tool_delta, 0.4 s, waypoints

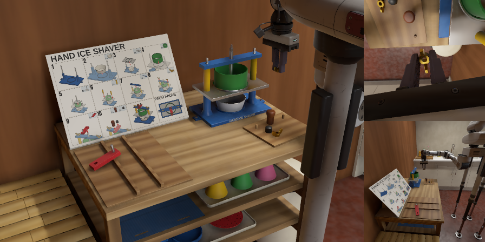R 304 556 1391, 1 100 -1, -61 1 79, 17. Camera 740, -1 47 88, 100 2 0

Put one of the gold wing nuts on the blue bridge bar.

R491597445500500500483
